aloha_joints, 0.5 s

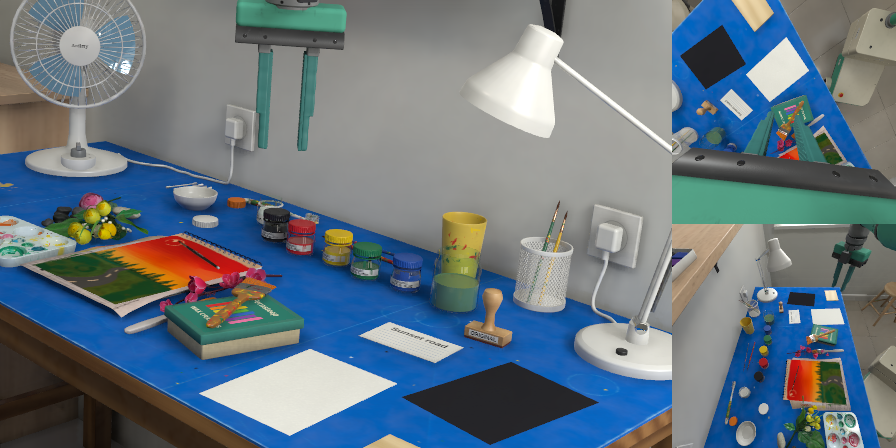R joints 51 108 98 91 74 84 39, 37 -629 302, 4 0 -100, -4 100 0, 37. Camera -1322 -628 602, 96 -5 -29, -3 -100 8
[0.888, 1.877, 1.710, 1.580, 1.286, 1.462, 0.677, 0.29]

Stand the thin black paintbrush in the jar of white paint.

[0.724, 1.867, 1.792, 1.697, 1.377, 1.433, 0.637, 0.23]
